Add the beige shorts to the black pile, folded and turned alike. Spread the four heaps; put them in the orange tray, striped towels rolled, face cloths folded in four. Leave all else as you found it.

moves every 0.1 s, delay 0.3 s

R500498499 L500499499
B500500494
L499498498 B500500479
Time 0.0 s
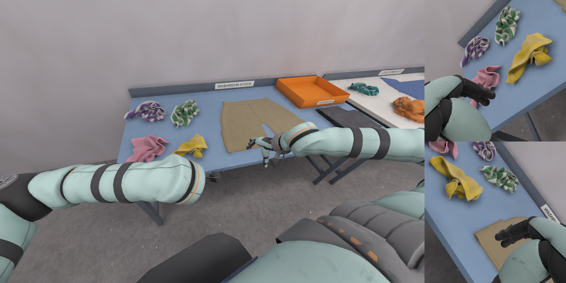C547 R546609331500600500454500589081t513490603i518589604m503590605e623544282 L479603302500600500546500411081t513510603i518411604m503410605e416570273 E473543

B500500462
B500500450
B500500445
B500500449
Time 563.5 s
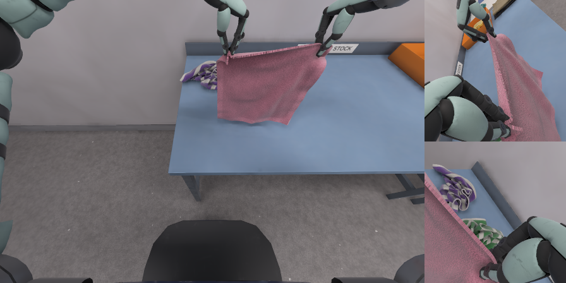C559 R562545339500600499477501597000t512533605i518541605m503543605e617513262 L509545338500600500407500464000t511467605i518457606m504454606e425519297 E500546

B499465501
B499459501
B498454500
B498449500
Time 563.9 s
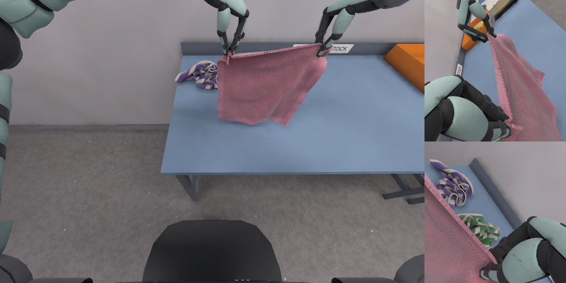C559 R562545339501600499477501597000t512533605i518541605m503543605e618513262 L509545338501600500407501464000t511467605i518457606m504454606e426519297 E500546

B498444501
B498440501
B498436500
B498433500
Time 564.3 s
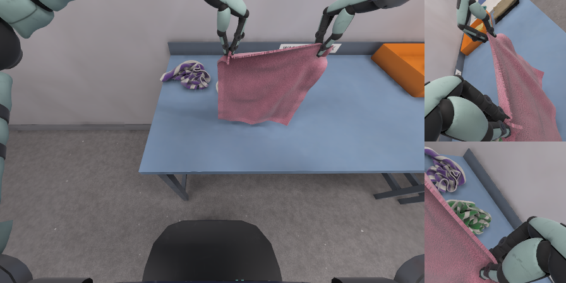C559 R562545339501600499477501597000t512533605i518541605m503543605e617513262 L509545338501600500407500464000t511467605i518457606m504454606e426519297 E500546

B498432501
B498431501
B498429501
B498430501
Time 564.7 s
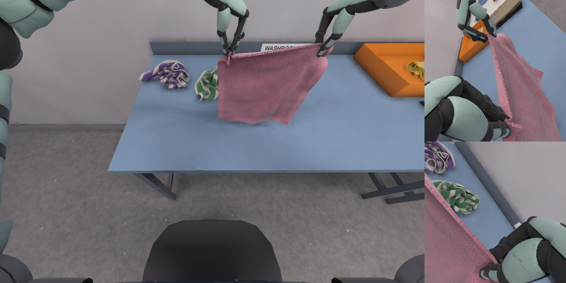C559 R562545339500600499477501597000t512533605i518541605m503543605e617513262 L509545338500600500407500464000t511467605i518457606m504454606e425519297 E500546

B498431500
B498432500
B498434501
B498437501
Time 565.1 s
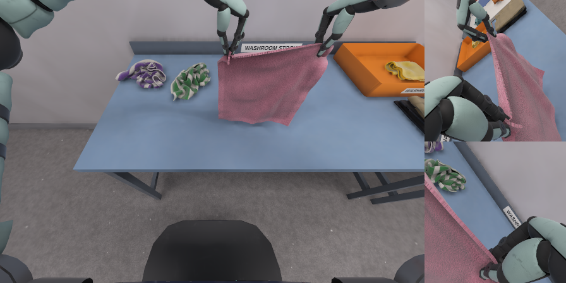C559 R562545339500600499477501597000t512533605i518541605m503543605e616513262 L509545338500600500407500464000t511467605i518457606m504454606e425519297 E500546

B498441500
B498445500
B498450501
B499455501
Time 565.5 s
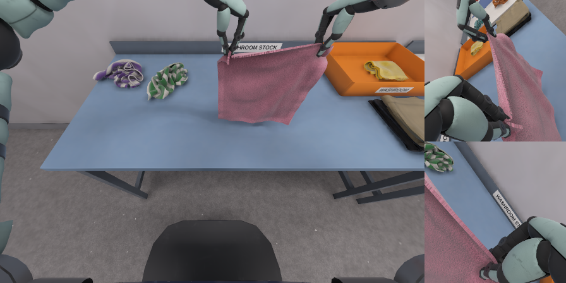C559 R562545339500600499477501597000t512533605i518541605m503543605e616513262 L509545338500600500407500464000t511467605i518457606m504454606e424519297 E500546

B499461500
B499467500
B499474500
B499480500
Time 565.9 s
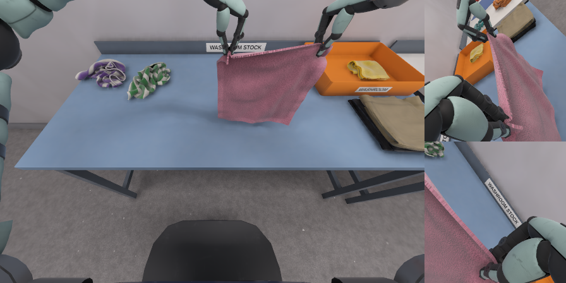C559 R561545339500600499477501597000t512533605i518541605m503543605e616513262 L508545338500600500407500464000t511467605i518457606m504454606e424519297 E500546

B500487500
hold
hold
hold
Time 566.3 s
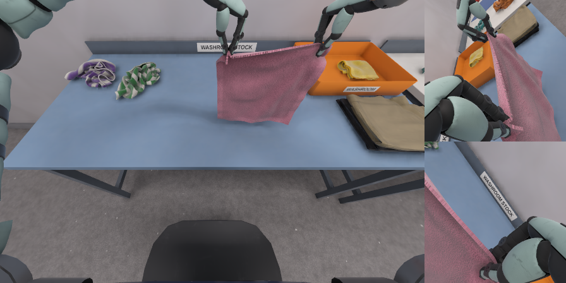C559 R561545339500600499477501597000t512533605i518541605m503543605e615513262 L508545338500600500407500464000t511467605i518457606m504454606e424519297 E500546

hold
hold
hold
hold
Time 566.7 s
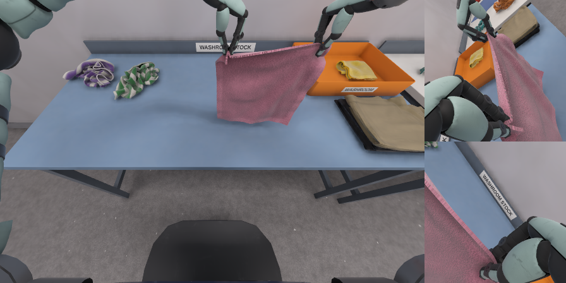C559 R562545339501600499477501597000t512533605i518541605m503543605e617513262 L509545338500600500407500464000t511467605i518457606m504454606e425519296 E500546

hold
hold
R499498499 L498498499500500500500
hold
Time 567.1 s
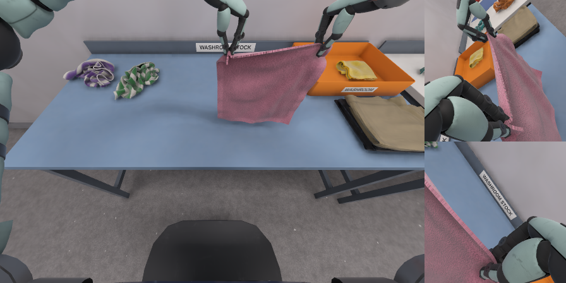C559 R562545339500600499477501597000t512533605i518541605m503543605e616513262 L509545338500600500407500464000t511467605i518457606m504454606e425519297 E500546

hold
R500499499
L498500499
hold
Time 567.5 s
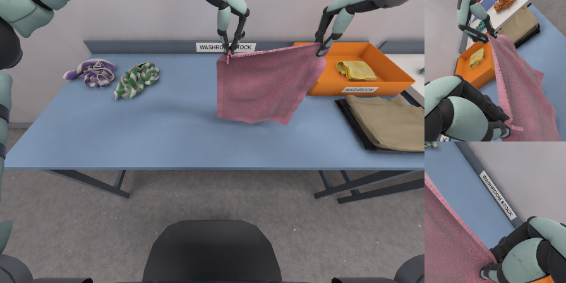C559 R562545339500600499477501597000t512533605i518541605m503543605e617513262 L509544338501600500407500464000t511467605i518457606m504454606e425519297 E500546

hold
hold
hold
L498500499
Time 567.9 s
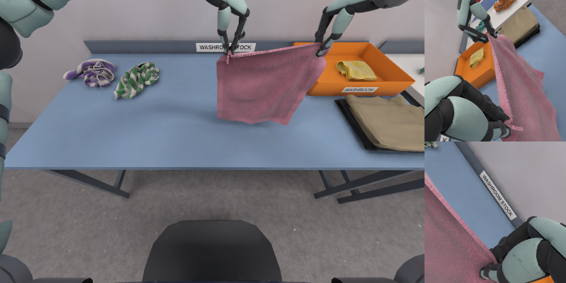C559 R562545339500600499477501597000t512533605i518541605m503543605e616513262 L509544338500600500407500464000t511467605i518457606m504454606e425519297 E500546

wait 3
R488499511502500500500 L486500510502498500500
R476499522503499500500 L474500522503496500500
R471499526504499500500 L469501527504495500500
R471500526504500500500 L469501527504494500500
R472500525505500500500 L470500525504494500500
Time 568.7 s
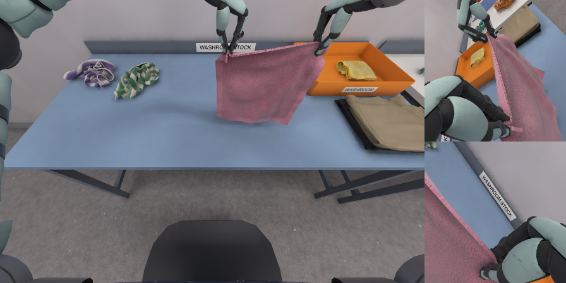C559 R559545341500600501477499597000t512533605i518541605m503543605e615513265 L507544340501600501407501463000t511467605i518457606m504454606e423519297 E500546

R473499525505499500500 L470499525504495500500
R473499525505499500500 L471499525505495500500
R473500525505500500500 L470501526505494500500
R472500526505500500500 L470501526504494500500
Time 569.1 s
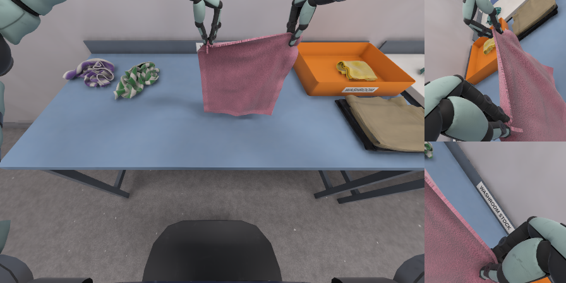C559 R547545353500600506476495597000t512533605i518541605m503543605e606512275 L495545352501600506411504455000t511467605i518457606m504454606e419522296 E500546

R472500526505499500500 L470500526504494500500
R473500525505499500500 L470500526504494500500
R475500526506500500500e469506518 L473501526505494500500
R485505530508500500500e474511517 L483503530507494500500
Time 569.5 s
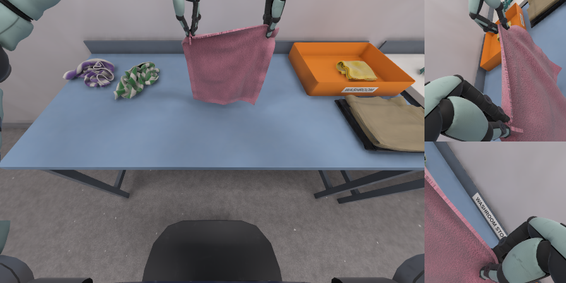C559 R535545365500599511474489596000t512533605i518541605m503543605e594513285 L483545364501599512415507448000t511467605i518457606m504454606e416524295 E500546

R495509535509500500500e480517515 L493505535509493500500
R501512537510500500500 L499506537510492499500
R502514538511500500500 L500506538510492499500
R502513538511500500500 L499505538510492498500
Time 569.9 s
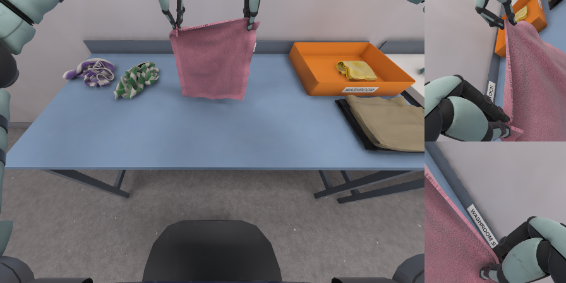C559 R525546377500598519473482595000t512533605i518541605m503543605e583515293 L473545377501598519419512442000t511467605i518457606m504454606e417526297 E500546

R501512534510500500500 L498506534510493498500
R501512519 L498508519507495500500
R501512503503500500500 L499510503
R501511496 L499510495
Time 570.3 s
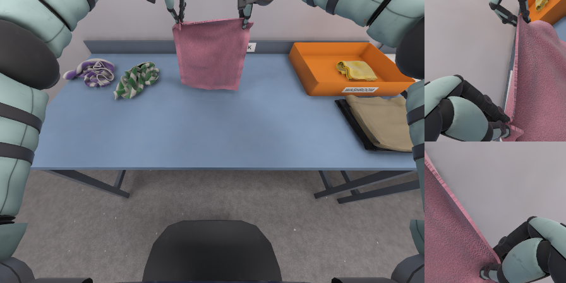C559 R524551395500595532473469591000t512533605i518541605m503543605e573523298 L472547394501595532427523436000t511467605i518458606m504454606e429529300 E500546

R501511494 L498510493
R501508492e505501499 L498508491e487503499
R501506489 L498505488
R501504487 L498503486
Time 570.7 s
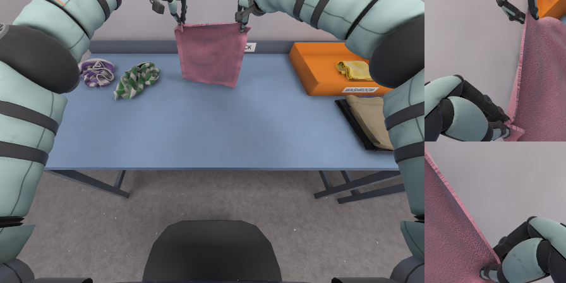C559 R524556400500593537473465590000t512533605i518541605m503543605e571528300 L472552399500593537430526434000t511467605i518458606m504454606e432532301 E500546

R502503486 L499504486
R502504486 L499504487
R502504487 L499503487
R502504486 L499504485
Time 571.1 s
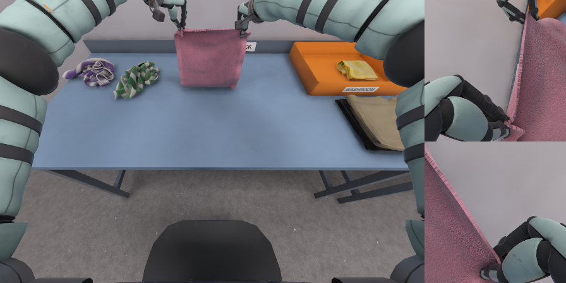C559 R524559396500593537473464589000t512533605i518541605m503543605e576526298 L472554395500593538430527434000t511467605i518458606m504454606e424532299 E500546

R501505484 L499505483
R501505483 L498504483
R501504483 L498504483
R501505483 L499504484
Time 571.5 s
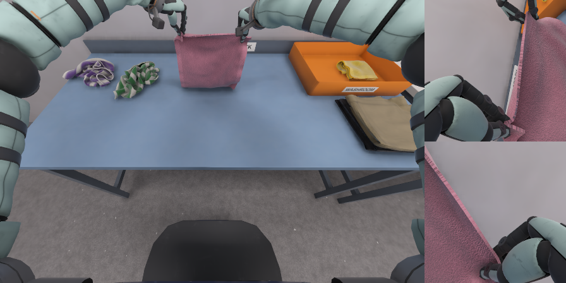C559 R524561390500593537473464589000t512533605i518541605m503543605e580525297 L472556390500593538430527434000t511467605i518458606m504454606e417532297 E500546

R501506483500500500500 L499506483
R502512482501500500500 L499512481501500500500
R501518479502500500500 L499518479502500500500
R501520477503500500500e511508497 L499522478503500501500
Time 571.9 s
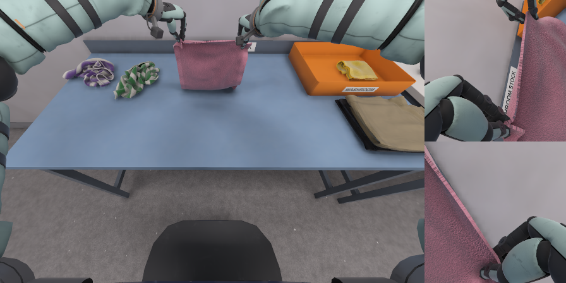C559 R524563384500593537473464589000t512533605i518541605m503543605e585525295 L472558383500593538430527434000t511467605i518458606m504454606e410531295 E500546

R502521477503500500500 L499523478503500501500
R501521478503500500500 L499522477502501500500
R501520479502500500500 L499521479502501500500
R501512487501500500500 L499513487
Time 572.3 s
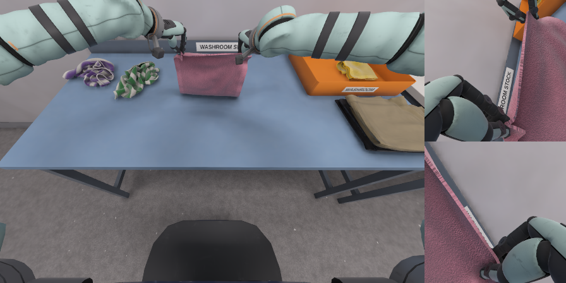C559 R525570375500591540473461588000t512533605i518541605m503543605e591527293 L472565375500591541430529435000t511467605i518458606m504454606e403533291 E500546

R501504495
L499501498
hold
hold
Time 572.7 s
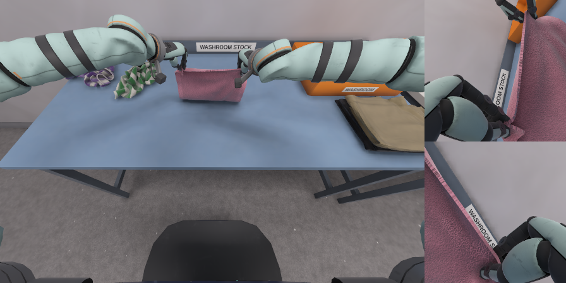C559 R525577368500590544473458587000t512533605i518541605m503543605e595531292 L473573368500590544430531436000t511467605i518458606m504454606e398537289 E500546

hold
hold
hold
hold
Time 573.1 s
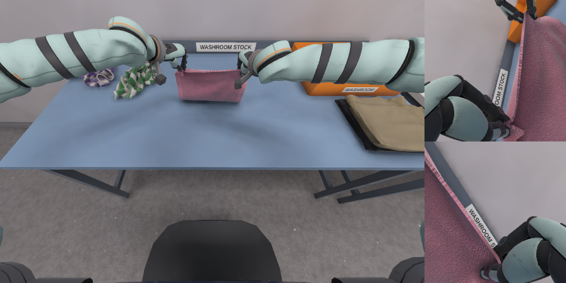C559 R525577368500590543473458587000t512533605i518541605m503543605e595531292 L473573367500590543430531436000t511467605i518458606m504454606e397537289 E500546

hold
L499499499
hold
hold
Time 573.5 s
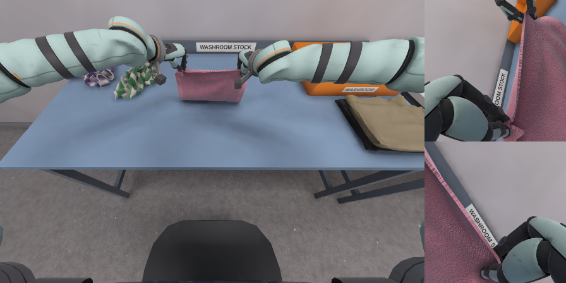C559 R525577368500590543473458587000t512533605i518541605m503543605e595531292 L473573367500590543429531436000t511467605i518458606m504454606e397537289 E500546

R501508490502500500500 L499509490502499500500
R501517481503500500500 L499519481503499500500
R501520477503500501500 L499522478503500501500
R501520477503500501500 L499523478503500501500
R501520478503500500500e505515499 L499523478503500500500
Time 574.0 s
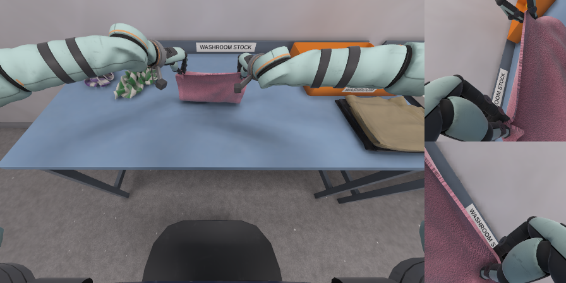C559 R525580365500589545473457586000t512533605i518541605m503543605e595532292 L473576365500589545430532436000t511467605i518458606m504454606e396538288 E500546

R501521478503500500500e504515499 L499523478503500500500
R501520478504499500500e505517498 L499522478504500501500
R500519479504499500500e503518499 L499521479504500501500
R501519479503500500500e502519499 L499521480503500500500
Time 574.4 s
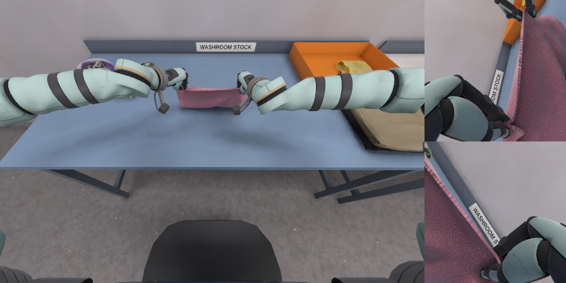C559 R525589356500587549474453584000t512533605i518541605m503543605e599539291 L473586356500587549430535438000t511467605i518458606m504454606e392546285 E500546

R501518479504500501500e503520498 L499521480504500500500
R500518479504500501500e502520498 L499520480504500501500
R500518479504500500500e502521498 L499519480504500501500
R501514481503500500500e501518498 L499517481503500500500
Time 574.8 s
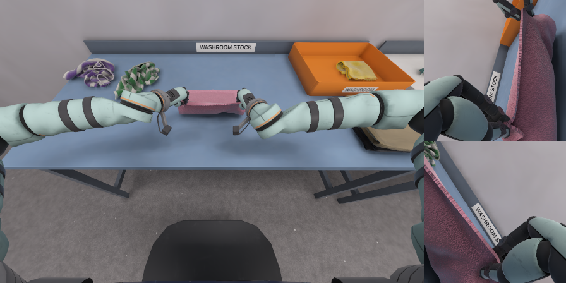C559 R525597348500584554473448581000t512533605i518541605m503543605e600546291 L473596347500584554430538440000t511467605i518458605m504454606e389555282 E500546

R501512483503500501500e501514498 L499515483502500500500
R500511484e501514497 L499513485503500500500
R500510483502499500500e501515496 L499512485
R501510483503499500500e501515497 L499513484502500501500
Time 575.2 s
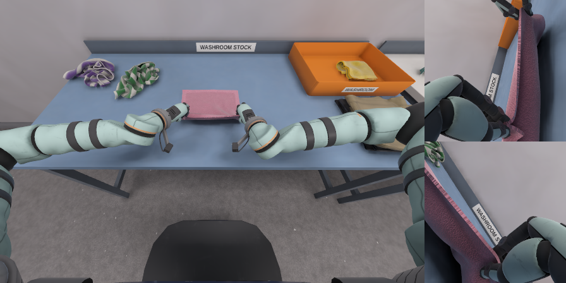C559 R525604340500581558474444579000t512533605i518541605m503543605e601554290 L473603339500582558430541442000t511467605i518458605m504454606e387564278 E500546

R501510484e501514497 L499513484502500501500
R501508487501500501500e500512497 L499509487
R500505489e500508497 L499506490
R500504489e500507498 L500505490
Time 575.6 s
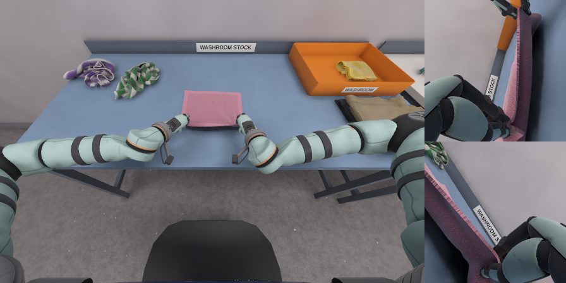C559 R525609334500579561473442576000t512534605i518542605m503543605e602560288 L473609333500580561430543444000t511467605i518458605m504454607e385570274 E500546

R500503490e500506498 L499504490
R501504490e500506498 L499504491
R501504490 L499504492
L499503494
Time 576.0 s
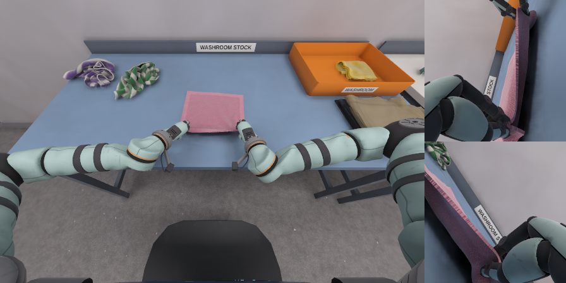C559 R525612330500579561474441576000t512535604i518542605m503543605e602564287 L473612329500579561430543444000t511467605i518458605m504454607e385573272 E500546

hold
hold
hold
Rt505533480i496477487m501489494 L499499499501499500500t507465479i497522487m500513492
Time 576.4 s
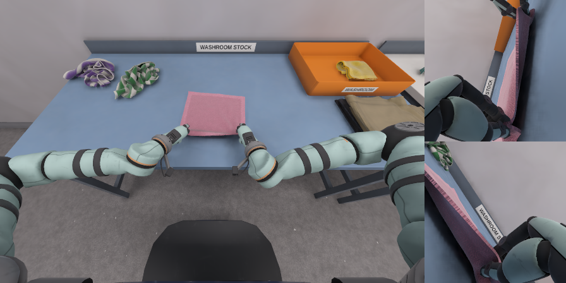C559 R525613327500579561473441576000t512535604i518542605m503543605e602566287 L473613327500579561430543444000t511467605i518458605m504454607e384575271 E500546

Rt503514493i499494496m500502498 Lt504485492i499505496m499501496
Rt501489500i500515500m500516500 Lt502510500i500485500m500487499
Rt500480500i500521500m499520500 Lt502519500i500483500m501486499
Rt501477500i499522499m500519500 Lt503522500i500478499m501483499
Rt500484500i499514499m500510500 Lt501515500i500486500m500490500
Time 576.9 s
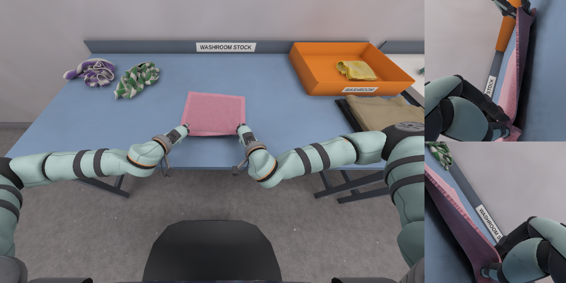C559 R525613327500579561473441576000t512534604i519544606m504545605e602566287 L473613327500579562430544444000t511467604i518456605m502452606e385575270 E500546

Rt500494500i499505500m500503500 Lt500505500i500493500m500495500
Li500499500
Rt500501500 Li500501500m500501500
Rt500501500i500499500
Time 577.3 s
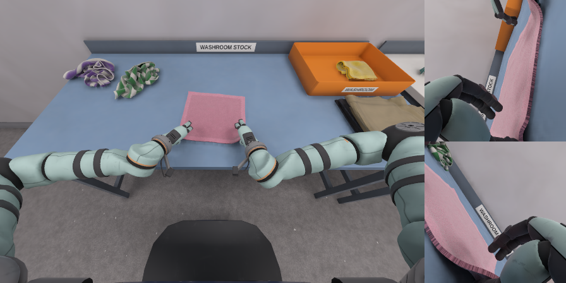C559 R526613327500579561474441576039t512514604i518565605m503565605e602566286 L472613327500579562430544443038t513486604i518435605m503435605e384575270 E500546

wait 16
R501499499 L501499498
hold
L501498499
hold
hold
R501498495 L499495498e499494502
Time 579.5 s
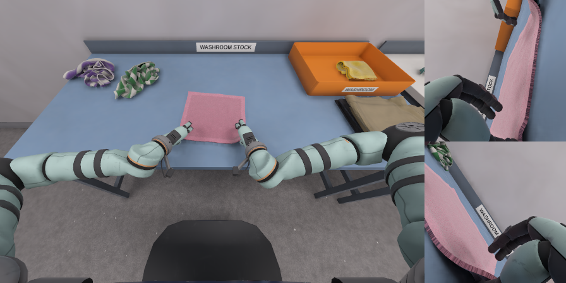C559 R526614327499579561474441576038t513514604i518564605m503564605e602566286 L473613326500579562430544443037t513486605i518436605m503436605e385576270 E500546

R502497491 L498492497
R503497490 L498491498
R503496491 L499490499
R501489497496501500500 L499487501496498499500
R501483504492502500500 L499484504492495497500
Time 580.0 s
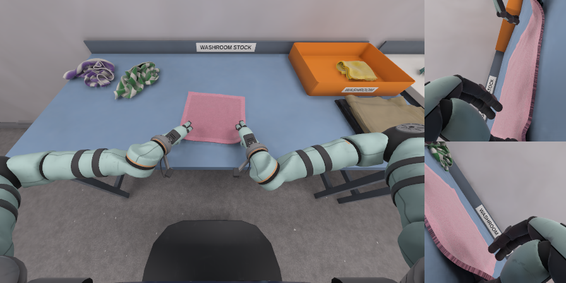C559 R526613325499579561474441576038t513514604i518564605m503564605e603567286 L472612326500579561430544443037t513486605i518436605m503436605e384574271 E500546

R501479506491502501500e502475505 L499483505490494496500
R501478506490502501500 L499483504490493496500
R500478506490502501500 L499483504491493496500
R500479507490502501500 L499484506490493496500
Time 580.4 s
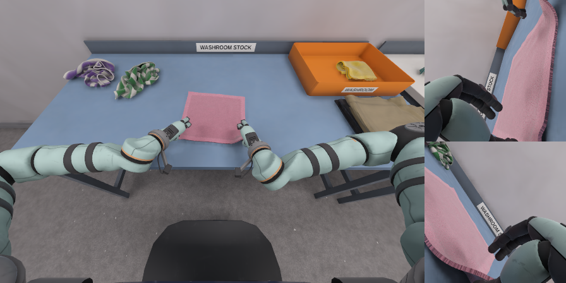C559 R527610324500583556475445580038t513514604i518564605m503564605e604564285 L472607327499582557433542438037t513486605i518436605m503436605e384570272 E500546

R502486513490502501500 L498488513490491497500
R503492520490502501500 L497493518490490497500e510488513
R503495523489502500500 L497495520489489497500
R503495523489502500500 L498495521489488498500
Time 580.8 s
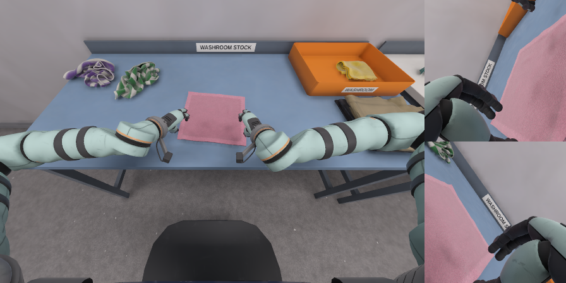C559 R527602327500589545478456587038t513514604i518564605m503564605e605553287 L471602328500589545442536428037t513486605i518436605m503436605e385564276 E500546

R503495522489502501500e495485504 L498495521489488498500
R503495522489501501500 L497495520489488497500
R503495523489501500500 L497495520490488497500
R503495523489502500500 L497495520490488498500
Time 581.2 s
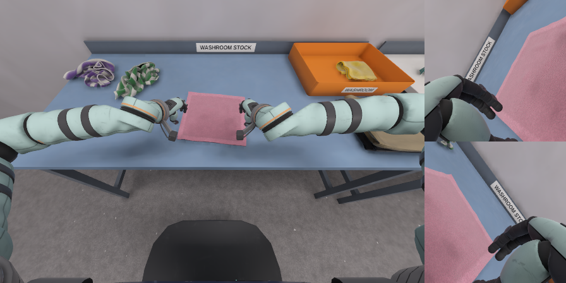C559 R528599336501596527481473595038t513514604i518564605m503564605e604546288 L470599337497596527458523412037t513486605i518436605m503436605e390560282 E500546

R503496522489502500500 L497496520489488498500
R502496520490502501500 L497496519490489497500
R501496512495501501500 L498496511495493498500
R500498503499500500500
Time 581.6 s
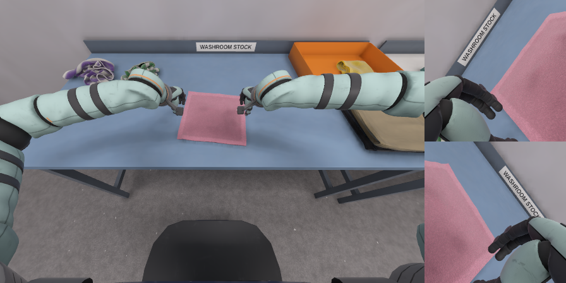C559 R530598346501600510484491598038t513514604i518564605m503564605e601540290 L468598346498600510476509403037t513486605i518436605m503436605e396556287 E500546

hold
hold
R500508497500507500500t500498500i500501500m500502500 L503509504500499500500t500502500i500498500m500498500
R499519496500514500500 L507520508500498500500
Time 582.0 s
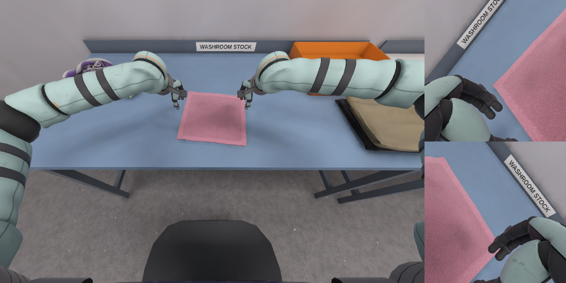C559 R530597352500600500485500599038t513514604i518564605m503564605e598539291 L468597351500600500487500401037t513486605i518436605m503436605e399555290 E500546

R498523496500516500500 L509523509500498500500
R499521496501515500500i500501500 L509521509
R499517495501509500500 L506517505501499500500
R499513496 L502513500
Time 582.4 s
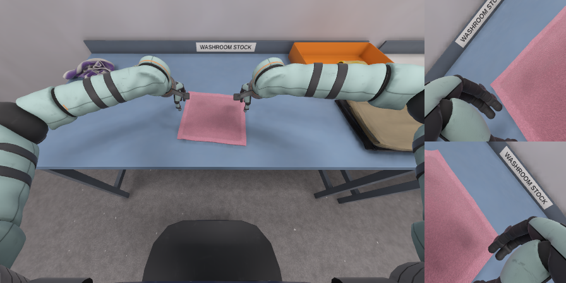C559 R530602351500600500496500600039t512513604i518565605m503565605e596542293 L469602353500600500488500401039t513487605i518435605m503435605e402558291 E500546

R500512497 L501511499
R500511498e496506502 L500511500
R500509498 L500510500
R500507499 L500507499
